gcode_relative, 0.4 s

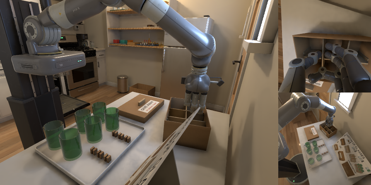R 765 110 102, 1 12 -99, 3 -99 -12, 8, tips 0 -21 176, 30 10 178, 0 10 178, -30 -25 119. Base. Camera 729 -565 421, -30 88 -36, 94 33 1

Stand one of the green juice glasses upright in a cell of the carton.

G91 G1 X-0.1 Y0.1 Z46.7 A0.0 B0.0 C0.0 S7.8
